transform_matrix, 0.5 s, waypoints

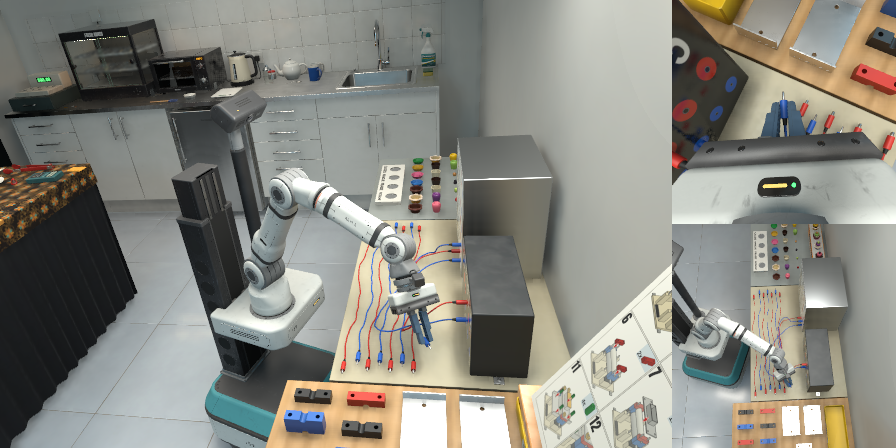R 703 -220 79, 41 -39 -82, -68 -73 1, 10. Base. Camera 998 -1059 909, -45 75 -49, 88 46 -11
matrix: 0.605 -0.682 0.412 0.703 -0.557 -0.732 -0.393 -0.220 0.569 0.008 -0.822 0.079; gripper: 0.010
base: 0.000 0.000 0.000

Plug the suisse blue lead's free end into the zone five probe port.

matrix: 0.761 -0.375 0.530 0.715 -0.307 -0.927 -0.214 -0.217 0.572 0.000 -0.821 0.102; gripper: 0.000
